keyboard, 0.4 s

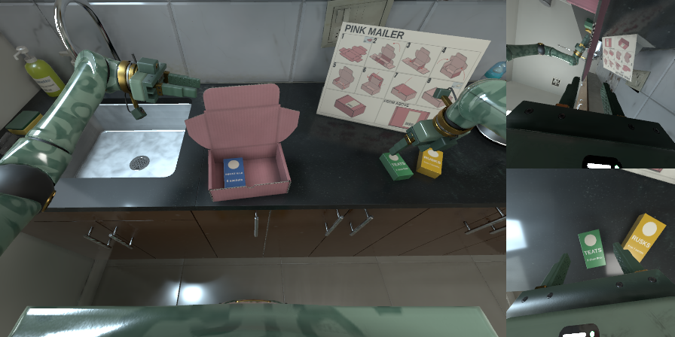R 446 456 396, -2 97 25, 99 -1 15, 80. L -142 294 448, 99 17 -1, -2 14 99, 40. Base. Head 0 54. Camera 1405, 0 81 58, 100 0 0

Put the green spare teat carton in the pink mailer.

R> f15 x8
